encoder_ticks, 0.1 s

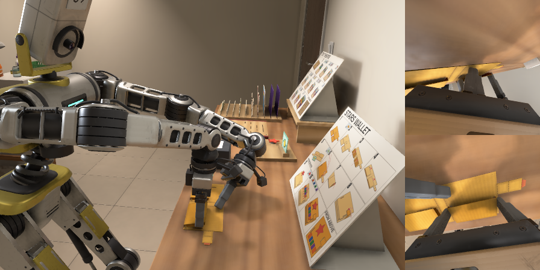R joints 97 14 -112 79 -77 73 -125, 478 -41 25, -4 0 -100, 12 -99 0, 105. L joints 78 7 -97 31 -41 87 -146, 519 12 18, -41 -63 -67, 41 -78 48, 0. Torso joints 315. Base. Camera 635 -805 505, -19 93 -32, 98 20 1
3154,2203,776,2947,1177,2882,622,105,2940,2127,942,2397,1582,3037,385,0,315,0,0,2048

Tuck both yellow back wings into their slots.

3134,2183,784,2888,1210,2919,581,103,2936,2122,938,2392,1577,3033,384,0,315,0,0,2048
